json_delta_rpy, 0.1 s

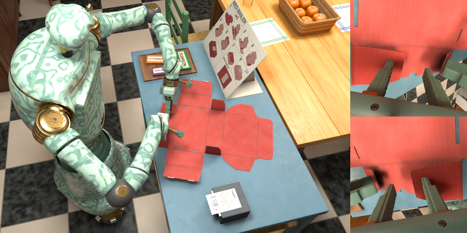R 438 -21 50, 4 50 -87, -7 -86 -50, 44. L 446 82 48, -4 -52 -85, -7 -85 52, 49. Base. Camera 558 -774 1213, -6 58 -82, 100 9 -1

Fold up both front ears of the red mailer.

{"right": {"position": {"x": 17.5, "y": -12.2, "z": 12.5}, "rotation": {"roll": -4.6, "pitch": 0.3, "yaw": -0.1}}, "left": {"position": {"x": 2.4, "y": 7.3, "z": 15.8}, "rotation": {"roll": 2.9, "pitch": 0.1, "yaw": 0.0}, "grip": 0.40}}
